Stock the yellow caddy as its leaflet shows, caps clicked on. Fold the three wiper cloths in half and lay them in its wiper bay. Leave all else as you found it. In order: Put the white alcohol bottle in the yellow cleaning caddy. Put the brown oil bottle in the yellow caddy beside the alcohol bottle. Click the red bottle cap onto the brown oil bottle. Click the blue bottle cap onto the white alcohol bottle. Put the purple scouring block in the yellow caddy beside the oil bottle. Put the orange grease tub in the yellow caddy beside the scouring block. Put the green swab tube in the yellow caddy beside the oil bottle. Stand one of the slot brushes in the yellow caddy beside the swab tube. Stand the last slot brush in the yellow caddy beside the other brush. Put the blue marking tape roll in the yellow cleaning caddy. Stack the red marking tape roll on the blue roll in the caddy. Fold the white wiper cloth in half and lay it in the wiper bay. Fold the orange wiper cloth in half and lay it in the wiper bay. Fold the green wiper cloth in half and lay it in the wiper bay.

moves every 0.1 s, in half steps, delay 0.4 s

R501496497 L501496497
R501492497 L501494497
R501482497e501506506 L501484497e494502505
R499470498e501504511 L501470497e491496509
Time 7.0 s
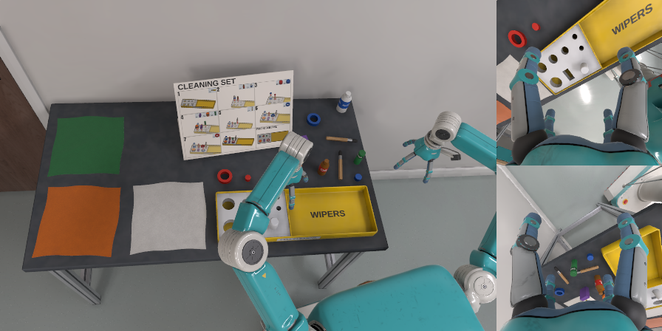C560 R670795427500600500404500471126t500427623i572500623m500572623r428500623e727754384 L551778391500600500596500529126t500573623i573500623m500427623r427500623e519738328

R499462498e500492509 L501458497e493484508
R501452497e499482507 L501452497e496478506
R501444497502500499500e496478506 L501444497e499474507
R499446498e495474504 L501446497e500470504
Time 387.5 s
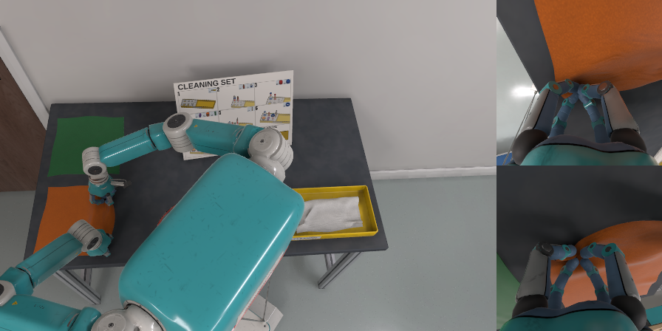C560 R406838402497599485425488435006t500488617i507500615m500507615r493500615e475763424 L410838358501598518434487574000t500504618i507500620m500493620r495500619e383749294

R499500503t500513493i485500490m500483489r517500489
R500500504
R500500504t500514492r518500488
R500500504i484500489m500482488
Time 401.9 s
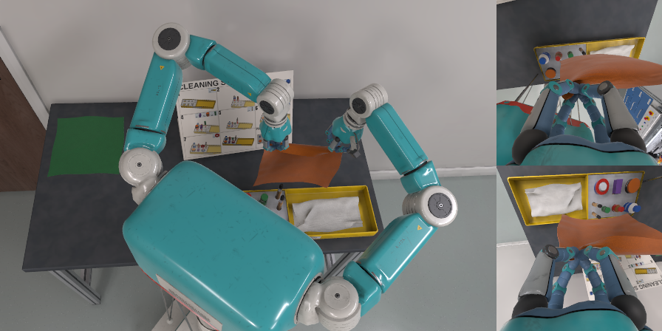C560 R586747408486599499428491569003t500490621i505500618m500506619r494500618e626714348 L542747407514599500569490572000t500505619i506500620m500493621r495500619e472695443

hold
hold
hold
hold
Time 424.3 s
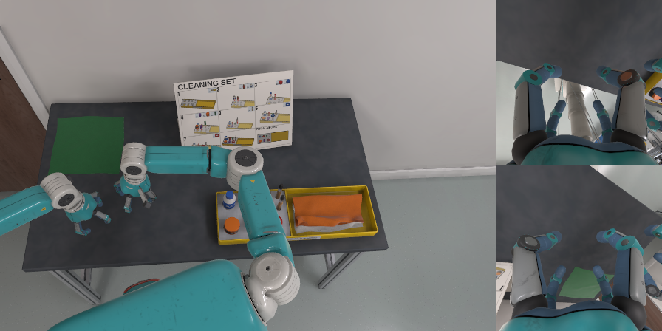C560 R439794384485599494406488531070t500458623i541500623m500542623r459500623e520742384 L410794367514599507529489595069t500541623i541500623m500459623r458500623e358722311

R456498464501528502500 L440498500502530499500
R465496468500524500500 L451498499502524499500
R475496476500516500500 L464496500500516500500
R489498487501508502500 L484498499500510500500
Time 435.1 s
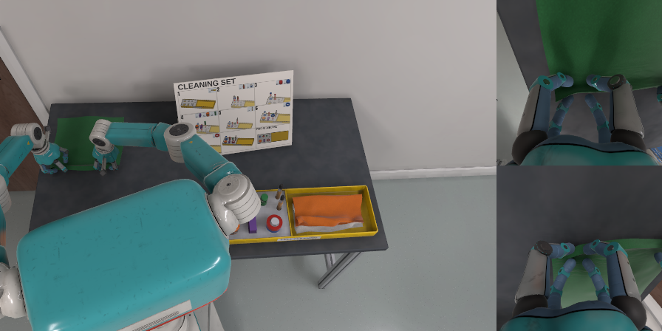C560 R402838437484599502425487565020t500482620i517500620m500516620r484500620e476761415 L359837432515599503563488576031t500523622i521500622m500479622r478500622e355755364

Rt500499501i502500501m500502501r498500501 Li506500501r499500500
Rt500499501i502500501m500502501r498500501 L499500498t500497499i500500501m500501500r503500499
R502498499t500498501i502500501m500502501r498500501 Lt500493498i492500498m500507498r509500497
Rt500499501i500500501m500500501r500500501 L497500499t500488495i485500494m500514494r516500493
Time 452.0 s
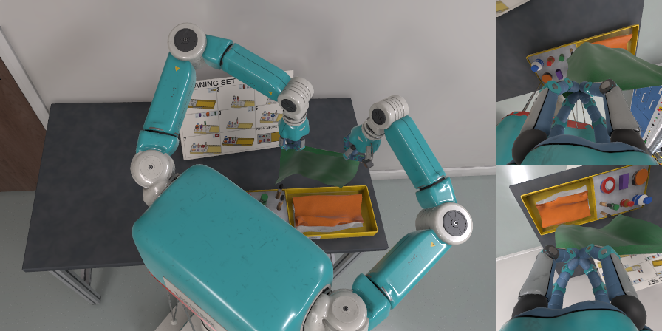C560 R596747402486599502440490580002t500492619i508500619m500507619r493500618e632714339 L553747409514599498579490560003t500509620i509500620m500493619r494500619e480691440

hold
hold
hold
B500500500
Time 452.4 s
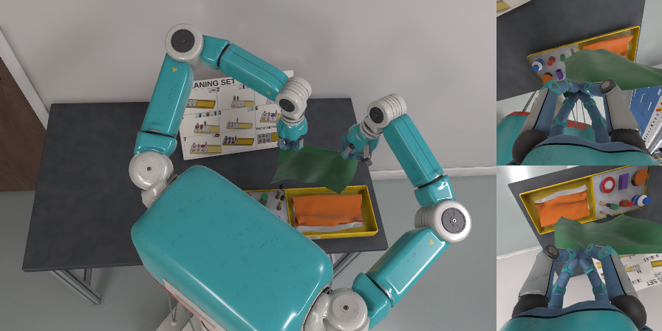C560 R596748403486599502440490580002t500492619i508500619m500507619r493500618e631714339 L553748409514599498579491560003t500509620i509500620m500493619r494500619e480691440

hold
hold
hold
hold
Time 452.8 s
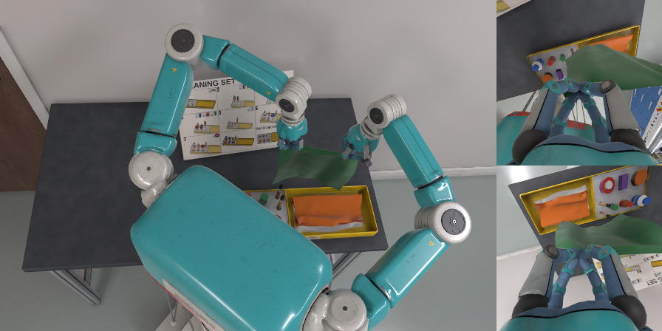C560 R596747402486599502441490580002t500492619i508500619m500507619r493500618e632714339 L553747409514599498580490560003t500509620i509500620m500493619r494500619e480691440

hold
hold
hold
R497496499
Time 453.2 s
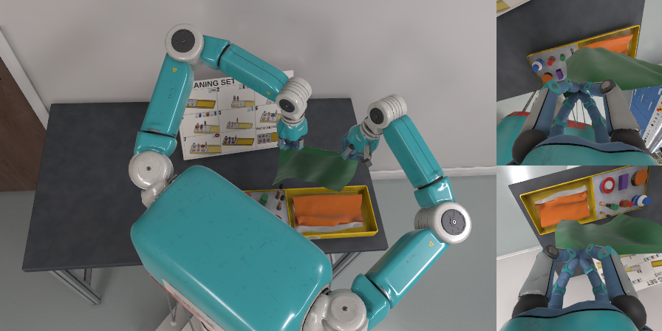C560 R596747402486599502441490580002t500492619i508500619m500507619r493500618e631714338 L553748408514599498580490560003t500509620i509500620m500493619r494500619e480691440

hold
hold
hold
hold
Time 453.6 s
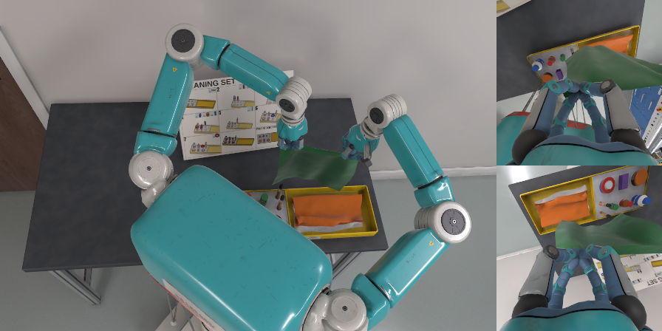C560 R596747402486599502441490580002t500492619i508500619m500507619r493500618e631714338 L553748409514599498580490560003t500509620i509500620m500493619r494500619e480691440

hold
hold
hold
hold
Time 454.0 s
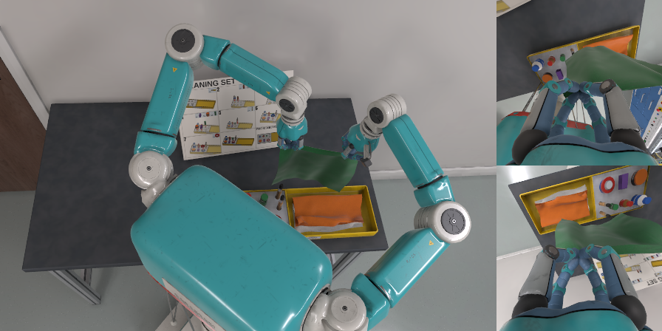C560 R596747402486599502441490580002t500492619i508500619m500507619r493500618e631714339 L553748409514599498580490560003t500509620i509500620m500493619r494500619e480691440

hold
hold
hold
R508498494500498500500 L505498493500498500500
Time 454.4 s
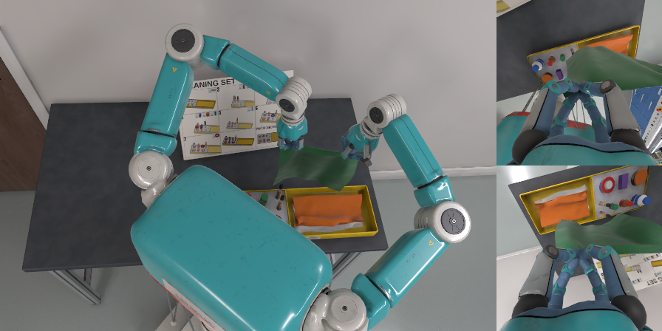C560 R596747402486599502441490580002t500492619i508500619m500507619r493500618e631714339 L553748409514599498580490560003t500509620i509500620m500493619r494500619e480691440

R518498491500494500500 L515498484498496501500
R530498488500492500500 L528498475498492501500
R540498485500492500500 L535498472497490499500
R543498484500490500500 L538498468497490499500
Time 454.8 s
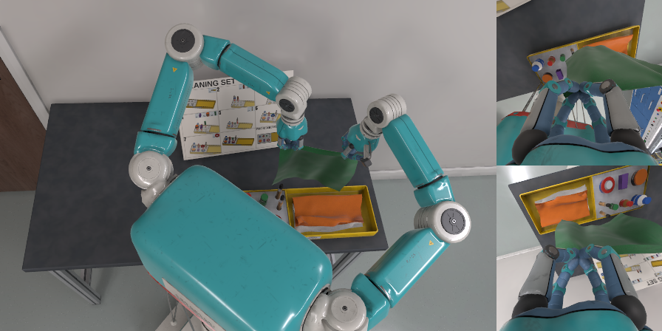C560 R596747403486599502441490580002t500492619i508500619m500507619r493500618e631714339 L553748409514599498580490560003t500509620i509500620m500493619r494500619e480691440

R540498483500490500500e518494473 L536498469497490499500
R540500483500490500500e516480472 L536498469497490499500
R541498484500488500500 L536498469497490499500
R541498484500488500500 L536498469498490501500
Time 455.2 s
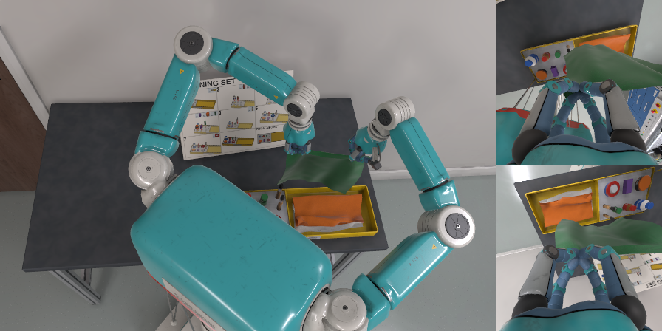C560 R602748400486599501436490577002t500492619i508500619m500507619r493500618e634715336 L558748404514599497576492564003t500509620i509500620m500493619r494500619e487691438

R541498484502490499500 L536498469498490501500m500522484
R539504484502490499500 L536502469497488499500
R535512481500490500500 L534504468496490500500
R524522477 L525514470496492500500
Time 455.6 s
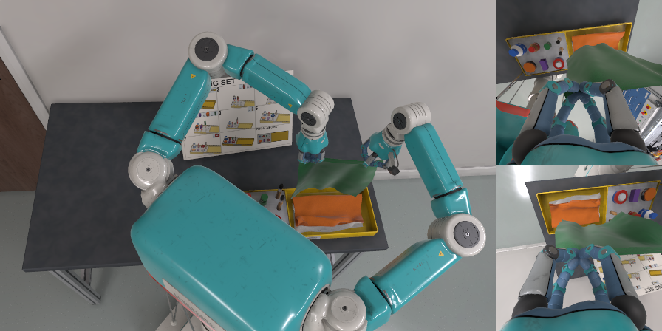C560 R611748397486599500430490571002t500492619i508500619m500507619r493500618e637713330 L567748398514599496571493570003t500509620i509500620m500493619r494500619e496691433

R514530478 L517526470493496499500i474500481
R507534477 L509536473490498498500
R503536479 L504538476490500498500
R502536477 L502540477493500499500
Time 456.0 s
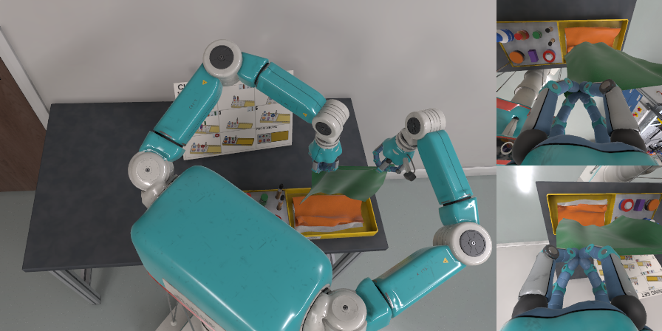C560 R620750394486599499425490565002t500492619i508500619m500507619r493500618e640715326 L575749392514599494565495576003t500509620i509500621m500494619r494500619e505691428

R502536477 L501540475493500499500
R504534476 L503540474491500500500
R503534479 L502538477493500499500
R503528483 L500530482495500498500
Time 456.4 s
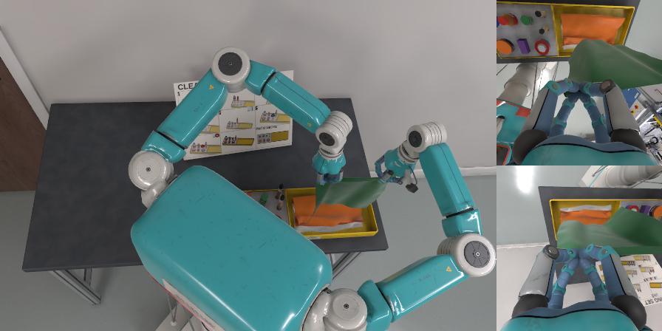C560 R622757389486599499424490565002t500492619i508500619m500507619r493500618e644719320 L579756386515598489564499577002t500509620i509500621m500494619r494500619e509696428

R500518487 L500520487495500498500
R498508492 L500510491
hold
hold
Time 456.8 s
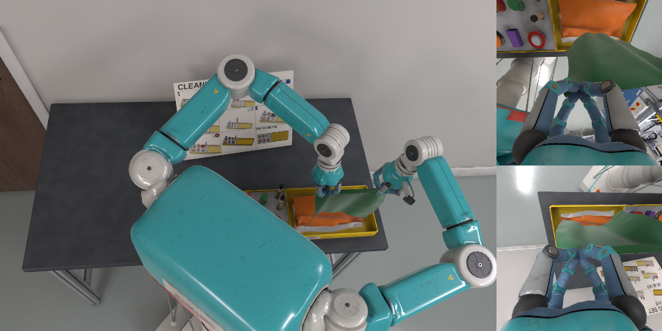C560 R623766384486599499424490565002t500492619i508500619m500507619r493500618e646724315 L579766381515597483564503577002t500509620i509500621m500494619r494500619e512702428

hold
hold
hold
hold
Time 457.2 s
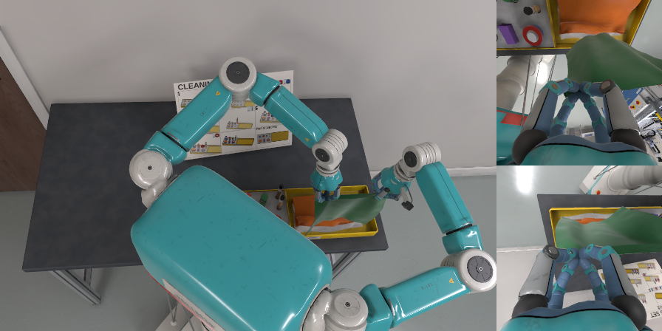C560 R623769383486599499424490565002t500492619i508500619m500507619r493500618e647725314 L580769379516597481564505577002t500509620i509500621m500494619r494500619e512704428

hold
hold
hold
hold
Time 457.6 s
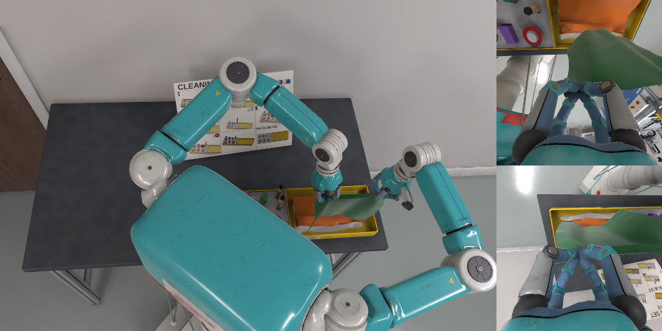C560 R623769383486599499424490565002t500492619i508500619m500507619r493500618e647725314 L580769379516597481564505577002t500509620i509500621m500494619r494500619e512704428

hold
hold
hold
hold
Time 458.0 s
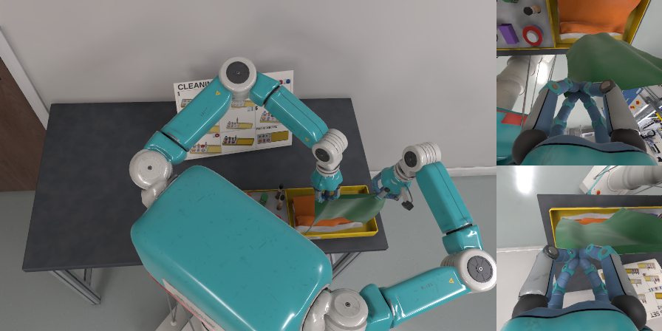C560 R623769383486599499424490565002t500492619i508500619m500507619r493500618e647725314 L580769379516597481564505577002t500509620i509500621m500494619r494500619e512704428

hold
hold
hold
hold
